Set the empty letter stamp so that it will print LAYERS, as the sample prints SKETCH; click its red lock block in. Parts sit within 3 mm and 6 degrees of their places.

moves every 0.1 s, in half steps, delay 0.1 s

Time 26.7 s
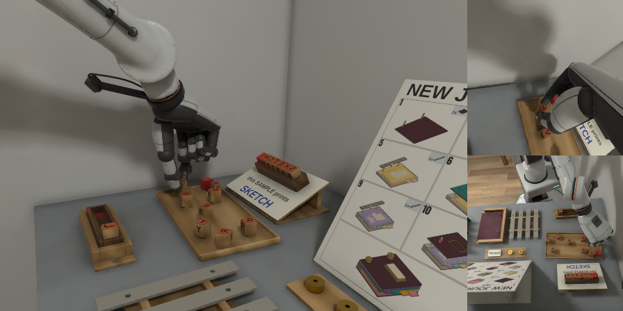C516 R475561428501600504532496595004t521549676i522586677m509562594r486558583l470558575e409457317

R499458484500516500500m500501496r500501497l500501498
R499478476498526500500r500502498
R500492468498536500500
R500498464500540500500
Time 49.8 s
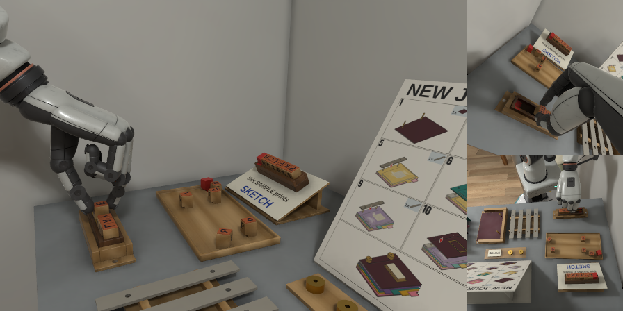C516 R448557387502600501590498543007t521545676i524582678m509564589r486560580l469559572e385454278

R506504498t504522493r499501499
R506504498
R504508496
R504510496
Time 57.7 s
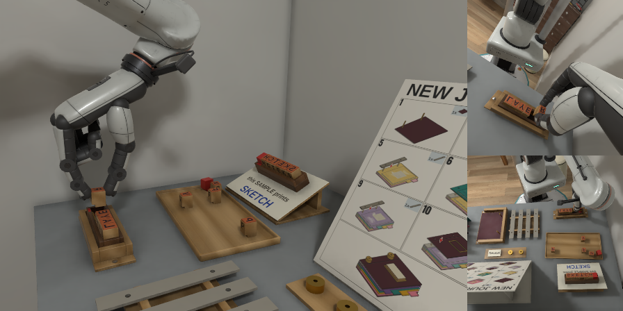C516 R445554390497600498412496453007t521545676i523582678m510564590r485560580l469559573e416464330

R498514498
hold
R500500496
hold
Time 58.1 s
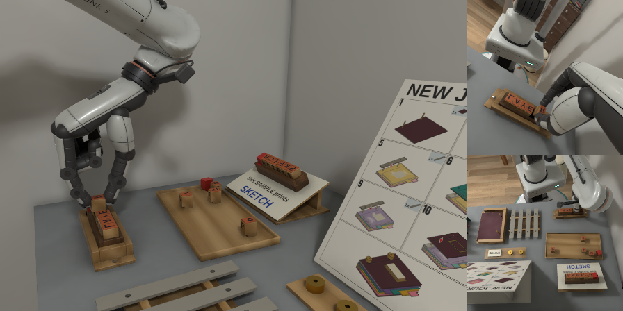C516 R445556390496600498412496453007t521545676i523582678m510564590r485560580l469559573e417464330

hold
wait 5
R498500496502502500500
R498504496504504498500
R500508496504506496500
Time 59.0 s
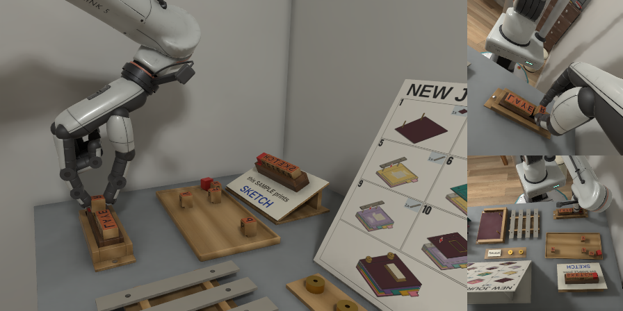C516 R445557390496600499411496454007t521545676i523582678m510564590r485560580l469559573e417464330

R502508498
R502506496
R502504498
R504502498
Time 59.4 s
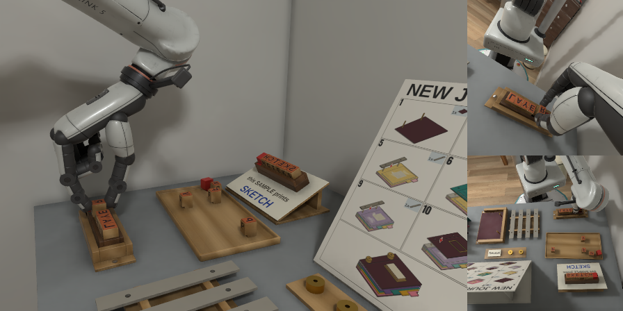C516 R445558390498600500410498456007t521545676i523582678m510564590r485560580l469559573e416463329

R506504496
R504508494
R502508494
R500508496
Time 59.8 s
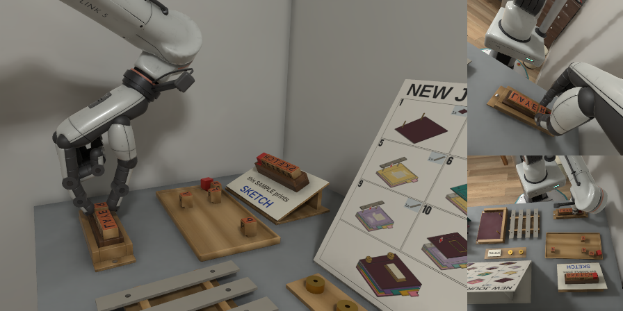C516 R446560389498600500410498456007t521545676i523582678m510564590r485560580l469559573e417463329

hold
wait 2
R498502498t502513497i502489497
Rt500501500i500499500
Rt500499500i500501500
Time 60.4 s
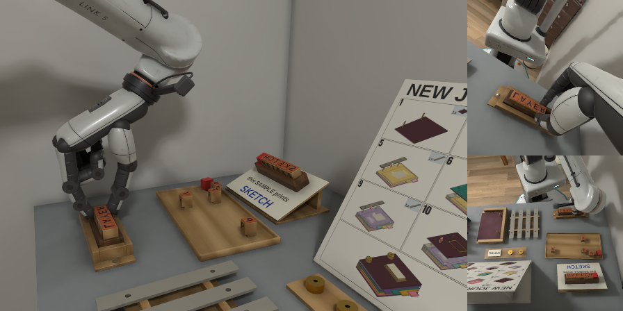C516 R446561389498600500410499456007t521544676i523582678m510564590r485560580l469559573e417463329

R500502498t500499500i500501500
R500500498t500499500i500502500
R500494498t500498500i499502500
R500488498t501492499i499511499m500498504r500498503l500499502
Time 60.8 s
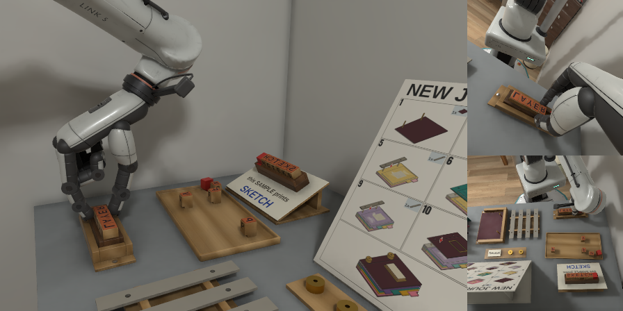C516 R446561389498600500410498456011t521542677i523584678m510564590r485560580l469559573e417464329

R500480498t500487500i499516500m499500506r500499505l501497507
R500466498500498500500t500487500i499517500m499499505r500499504l501498505
R502452498500496500500t500493500m499499510r500498509l502497505
R514460497498484500500t500498500r500498507l501498504
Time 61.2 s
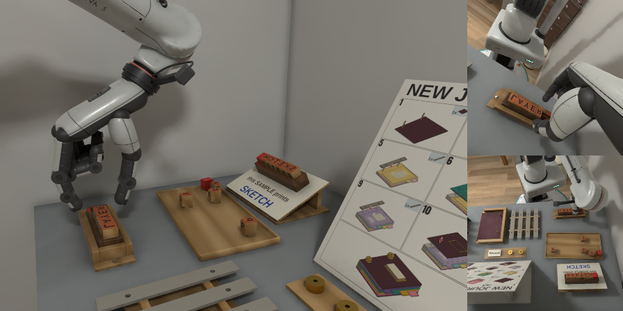C516 R446556389498600501411499455032t521529676i521602678m509562596r486559585l469557578e416463328

R528476496496466498500m500500507r500499507l501498504
R544492496496444498500
R558498497494426496500m500501502l500500502
R566502500494414494500l500501502
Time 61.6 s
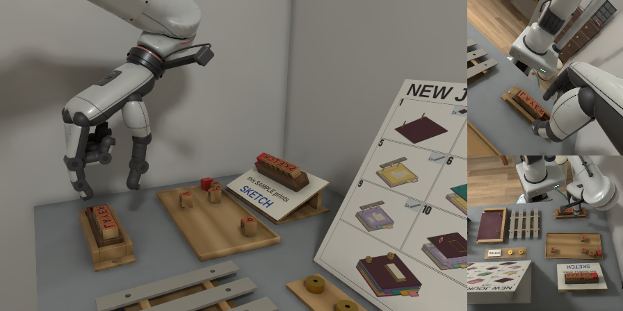C516 R454551388499600499429499430034t521528676i521604678m509562604r486557593l470554583e417465331

R566502502494408492500
R562500507495408490500m500500501
R561498513495406490500
R559496521497406490500
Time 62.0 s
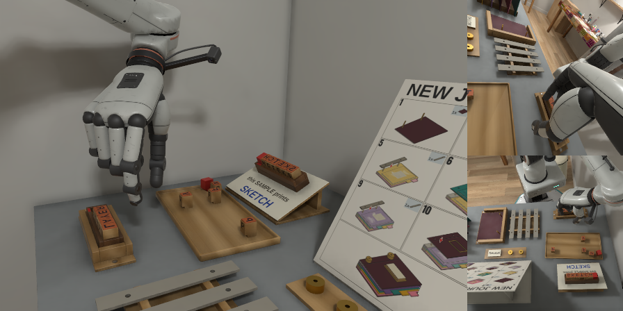C516 R468551390505600498489498401034t521528676i521605678m509562605r486557594l469555585e415466336

R554498527499406490500
R548498535501406490500
R544498544504406492500
R539498552506408492500
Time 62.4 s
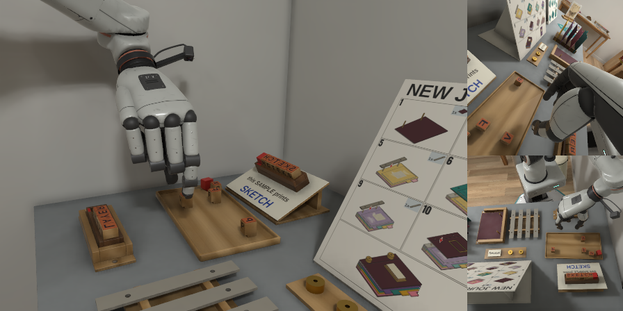C516 R480551397510599503556497417034t521528676i521604678m509562605r486557594l469555585e409462331

R533498556506410494500
R528498565508412494500
R528498571510410495500
R524498573510412497500
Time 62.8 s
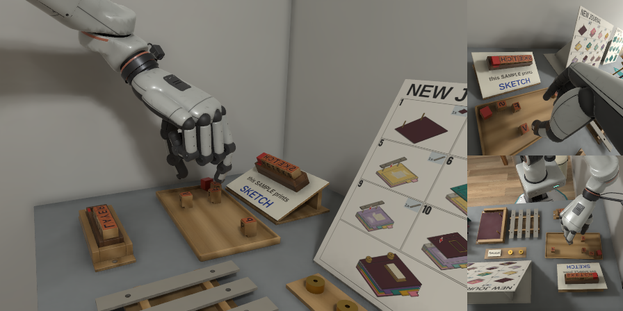C516 R487552411507599512595497470034t521528676i521604678m509562605r486557594l469555585e405457321

R522498575510416499500
R520496569510426499500
R515496553510442499500
R510504534508464498500
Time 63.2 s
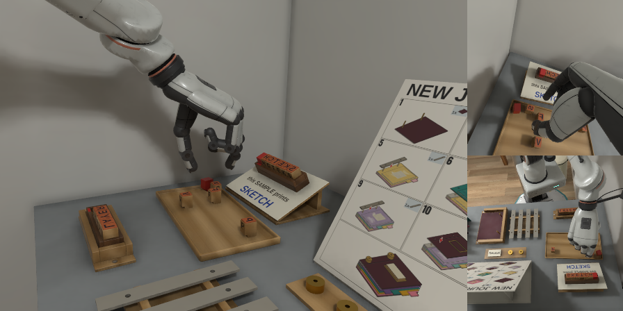C516 R491552427498598518596497527034t521528676i521604678m509562605r486557594l469555585e407457319

R507514516508482498500
R502518504
R500516498
R500510498502500500500
